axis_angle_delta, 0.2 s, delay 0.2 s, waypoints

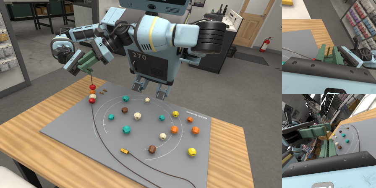R 492 -119 161, 29 96 1, 74 -22 -64, 4. L 518 -124 198, 56 -58 -59, -56 -79 24, 24. Base. Camera 961 307 475, -78 -29 -56, -42 90 11

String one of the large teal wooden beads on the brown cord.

right position: 0.0 0.0 0.1; rotation: 0.44 -0.86 0.26 0.5; gripper: 0.0
left position: -3.4 4.0 0.5; rotation: 0.31 0.88 0.36 8.2; gripper: 4.8
base: 0.0 0.0 0.0
